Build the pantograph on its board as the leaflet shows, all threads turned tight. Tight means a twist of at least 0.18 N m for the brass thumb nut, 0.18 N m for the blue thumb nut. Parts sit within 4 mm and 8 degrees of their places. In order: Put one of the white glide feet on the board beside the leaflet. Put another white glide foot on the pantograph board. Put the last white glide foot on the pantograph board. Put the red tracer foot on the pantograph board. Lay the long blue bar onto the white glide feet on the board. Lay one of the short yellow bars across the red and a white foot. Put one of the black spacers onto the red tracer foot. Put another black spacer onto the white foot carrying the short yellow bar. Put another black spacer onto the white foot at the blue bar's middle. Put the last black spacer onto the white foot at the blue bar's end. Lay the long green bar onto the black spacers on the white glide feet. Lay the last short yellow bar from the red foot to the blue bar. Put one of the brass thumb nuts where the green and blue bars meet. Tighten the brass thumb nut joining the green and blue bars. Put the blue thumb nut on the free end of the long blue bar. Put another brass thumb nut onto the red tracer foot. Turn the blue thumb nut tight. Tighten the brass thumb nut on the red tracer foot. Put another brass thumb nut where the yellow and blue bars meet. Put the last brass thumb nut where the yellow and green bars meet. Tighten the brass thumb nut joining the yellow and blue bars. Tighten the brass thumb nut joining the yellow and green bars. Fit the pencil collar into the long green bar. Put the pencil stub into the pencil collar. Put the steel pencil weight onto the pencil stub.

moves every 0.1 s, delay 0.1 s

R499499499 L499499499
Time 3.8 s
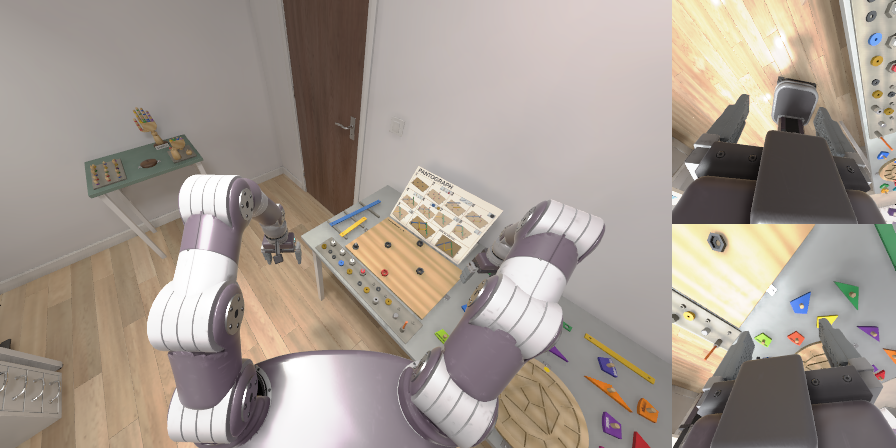C548 R627678344500600499600500502094e595570307 L458671357500600499600500502094e457560313

R499496499 L499496499
R499489499e500491500 L499490499e500491500
R499480499e500482500 L499481499e500483501
R499474499e500477500 L499475499e500477500
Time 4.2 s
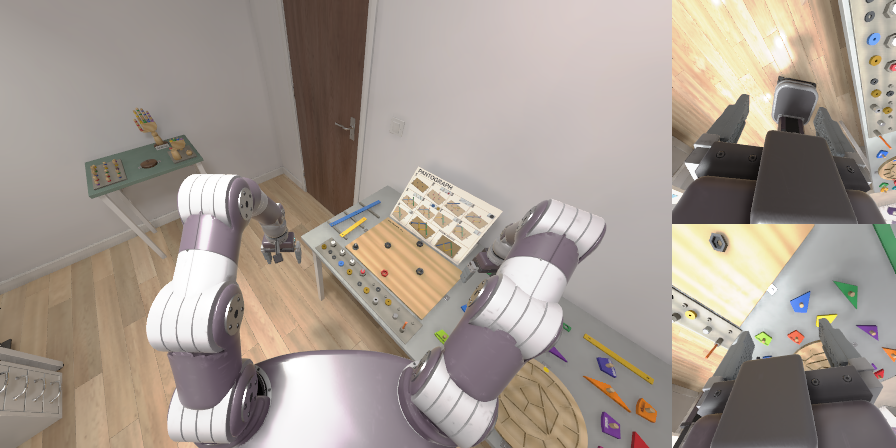C548 R627677344500600499600500502094e595571307 L458670357500600499600500502094e457560312

R499473499e499477500 L499474498e500477499
R499475499e499478500 L499475499e500478499
R499481499e501481501 L499481499e500481502
R499490499e502488502 L499490499e500488505
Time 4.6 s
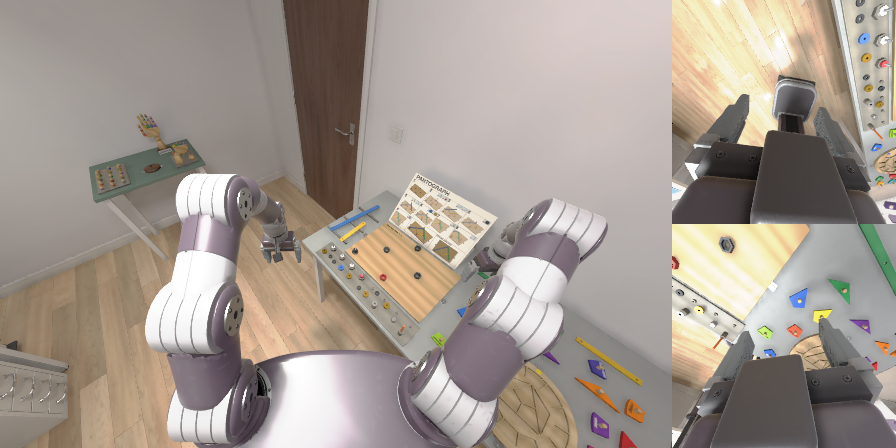C548 R627676344500600499600500502094e594570307 L458669357500600499600500502094e457560312

hold
hold
hold
hold
